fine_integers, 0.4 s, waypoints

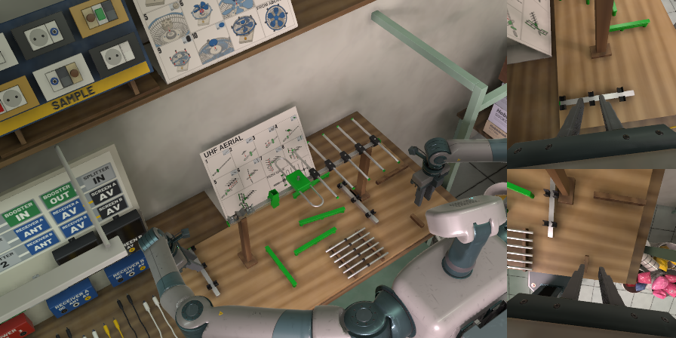R 431 -359 123, 0 0 -100, 0 -100 0, 34. L 689 433 79, 0 -42 -91, -100 1 0, 37. Base. Camera -243 660 1666, 57 -30 -77, -53 -85 -6
43136,-35926,12345,31383,-59,22,3399,68893,43312,7930,19670,-19933,4366,3715,0,0,0

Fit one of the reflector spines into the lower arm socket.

43184,-35920,12350,31379,-59,23,3399,68947,43677,3772,19673,-19933,4365,3715,1,-24,-5
